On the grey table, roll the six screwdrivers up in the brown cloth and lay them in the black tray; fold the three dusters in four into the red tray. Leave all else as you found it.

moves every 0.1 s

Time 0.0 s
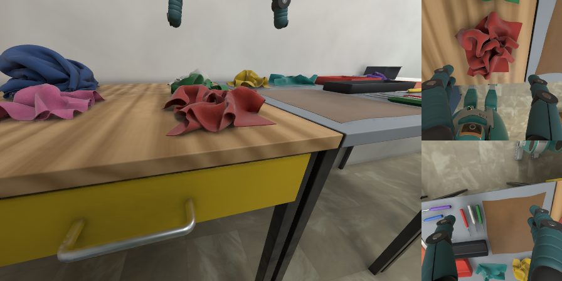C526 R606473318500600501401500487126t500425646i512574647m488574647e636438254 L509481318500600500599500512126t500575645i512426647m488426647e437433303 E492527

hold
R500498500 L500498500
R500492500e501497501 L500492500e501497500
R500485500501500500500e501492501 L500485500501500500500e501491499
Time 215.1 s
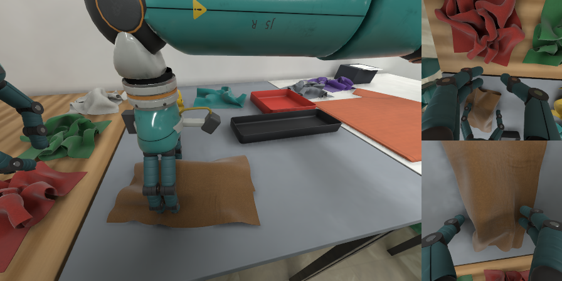C538 R486554296500600500503500400097t500442646i512557647m488557647e561495296 L438533291500600500479500598030t500524645i512477647m488477647e384455243 E488538

R500505500
hold
R500501500
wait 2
R500500499t500509500i500492500m500492500
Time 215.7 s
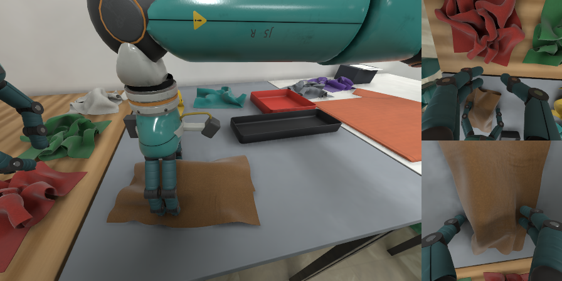C538 R486556296500600500503500400097t500443646i512557647m488557647e561496296 L438533291500600500479500598030t500524645i512477647m488477647e384455243 E488538

R500500498t500513500i500489500m500489500
R500500498i500489500m500489500
R500501498i500488500m500488500
R500501498t500503500i500488500m500488500
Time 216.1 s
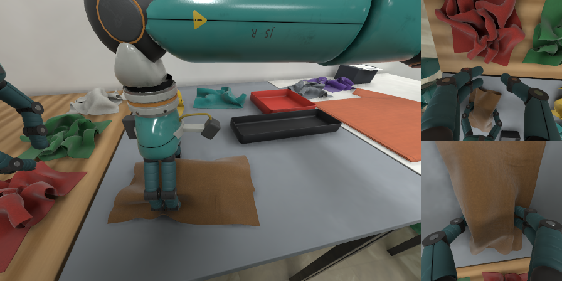C538 R486555295500600500504500400072t500455646i512544647m488544647e561496296 L438533291500600500479500598030t500524645i512477647m488477647e384455243 E488538

R500501498t500504500i500488500m500488500
R500501498t500506500i500495500m500495500
R500501498t500508500i500495500m500495500
R500501498t500502500i500498500m500498500
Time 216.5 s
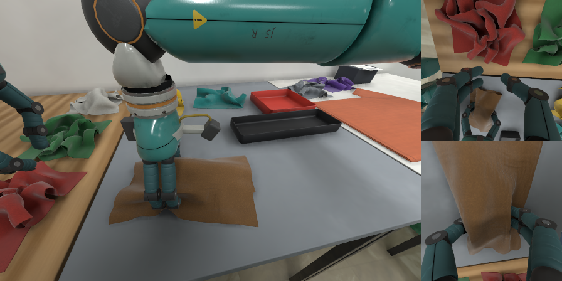C538 R486555294500600500504500400059t500460646i512535647m488537647e561496296 L438533291500600500479500598030t500524645i512477647m488477647e384455243 E488538

R500501497t500506499i500494499m500493499
Rt500510499i500490499m500490499
R501501498t500511499i500490499m500490499
R501501497t500511498i500491499m500490499
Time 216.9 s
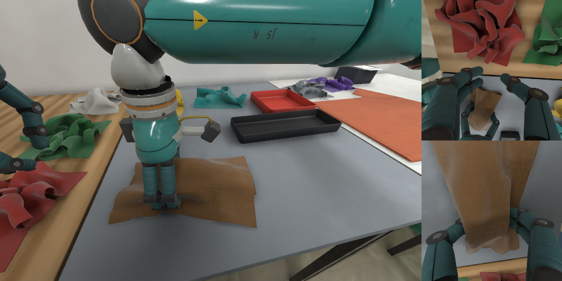C538 R486555293500600500503500400053t500461646i512531646m488533646e561496296 L438533291500600500479500598030t500524645i512477647m488477647e384455243 E488538

Rt500512498m500490499
R500501498i500491499
R500501497
R500500498t500505499i500494499m500494499
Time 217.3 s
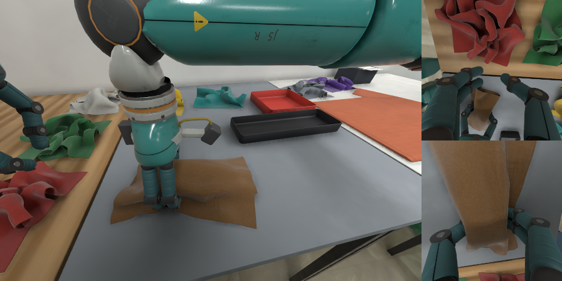C538 R486556292500600500503500400037t500471644i512525646m488525646e561497296 L438533291500600500479500598030t500524645i512477647m488477647e384455243 E488538

R500500498t500503500i500496500m500496500
Rt500501500i500497500m500498500
Rt500500501i500498501m500499501
hold
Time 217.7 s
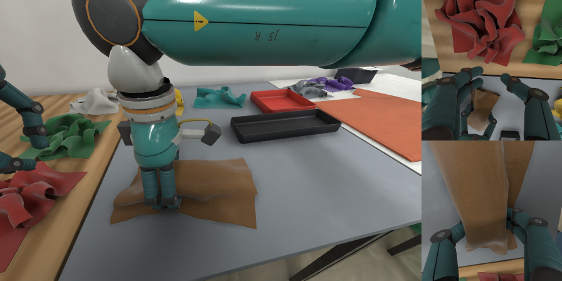C538 R486556292500600500503500400035t500471645i512522646m488523646e561497296 L438533291500600500479500598030t500524645i512477647m488477647e384455243 E488538

Ri500499500
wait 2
Rt500499500i500502500m500502500
Rt500492501i500510501m500511501
R500500501t500485501i500520501m500520501
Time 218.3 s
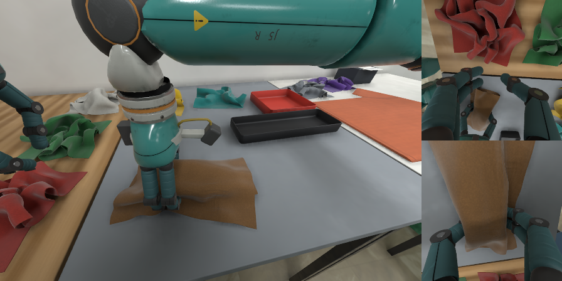C538 R486555292500600500503500400044t500466646i512527647m488527647e561497296 L438533291500600500479500598030t500524645i512477647m488477647e384455243 E488538

Rt500485500i500522500m500522500
Ri500519499m500519499
Ri500514499m500514499
Rt500498500i500505500m500509499
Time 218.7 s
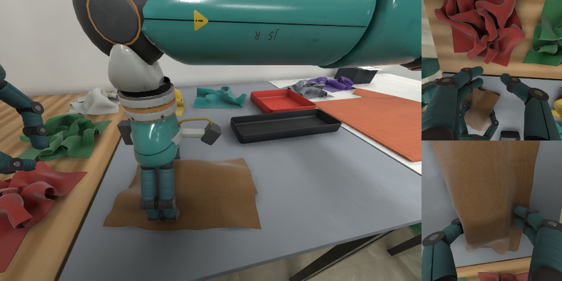C538 R486555292500600500503500400078t500454645i512549646m488549646e561497296 L438533291500600500479500598030t500524645i512477647m488477647e384455243 E488538

Ri500499500m500501500
Rm500496500
Ri500497500
R500500501
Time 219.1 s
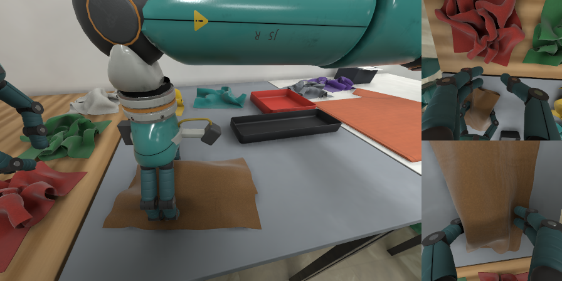C538 R486555292500600500503500400077t500453646i512547646m488547646e561497296 L438533291500600500479500598030t500524645i512477647m488477647e384455243 E488538

hold
hold
R500499501
hold
R500500501
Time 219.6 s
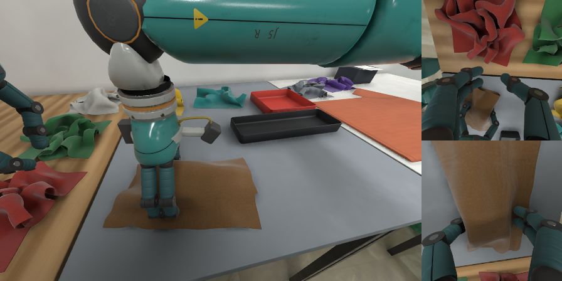C538 R486555292500600500503500400076t500453646i512546646m488547646e561496296 L438533291500600500479500598030t500524645i512477647m488477647e384455243 E488538

R500500501
hold
R500500501
R500500501
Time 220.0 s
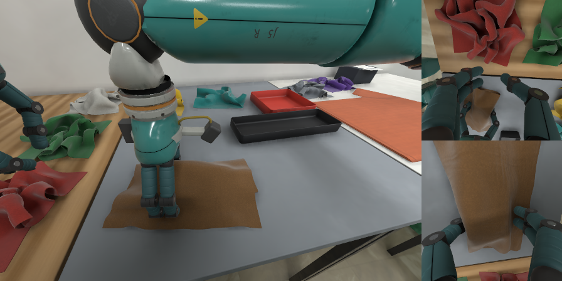C538 R486555293500600500503500400076t500453646i512546646m488547646e561496296 L438533291500600500479500598030t500524645i512477647m488477647e384455243 E488538

hold
hold
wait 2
Rt500495500i500504500m500504500
Rt500487500i500513500m500512500
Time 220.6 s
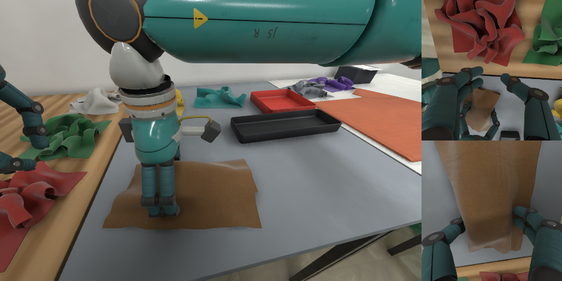C538 R486555293500600500503500400081t500450646i512548647m488548646e561496296 L438533291500600500479500598030t500524645i512477647m488477647e384455243 E488538

Rt500484500i500516500m500516500
Rm500512500
hold
hold
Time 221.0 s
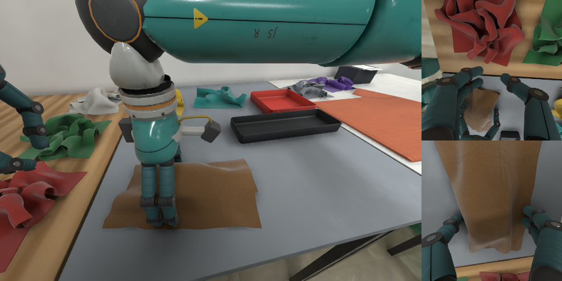C538 R486555293500600500503500400108t500437646i512562647m488562646e561496296 L438533291500600500479500598030t500524645i512477647m488477647e384455243 E488538

Rt500499500
hold
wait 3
R500501501
hold
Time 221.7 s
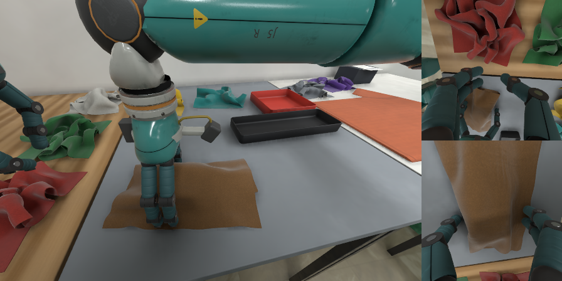C538 R486555293500600500503500400109t500436646i512562647m488562646e561496296 L438533291500600500479500598030t500524645i512477647m488477647e384455243 E488538

hold
hold
hold
hold
R500501500
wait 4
